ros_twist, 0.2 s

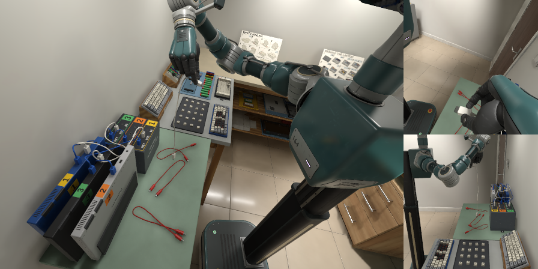R 395 -200 451, -35 6 -94, 20 98 -1, 4, tips 16 33 124, 16 59 125, 6 45 63, -10 43 56, -22 42 51. Base. Camera 440 329 716, -14 -72 -68, -99 4 16

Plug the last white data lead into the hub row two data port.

twist: {linear: {x: 0.000, y: 0.000, z: 0.000}, angular: {x: 0.00, y: 0.00, z: 0.00}}
gripper: {position: 0.000}
thumb: {thumb_x: 0.000, thumb_y: 0.000, thumb_z: 0.000}
index: {index_x: 0.000, index_y: 0.000, index_z: 0.000}
middle: {middle_x: 0.000, middle_y: 0.000, middle_z: 0.000}
ring: {ring_x: 0.000, ring_y: 0.000, ring_z: 0.000}
little: {little_x: 0.000, little_y: 0.000, little_z: 0.000}
cmd_vel: {linear: {x: 0.000, y: 0.000}, angular: {z: 0.00}}
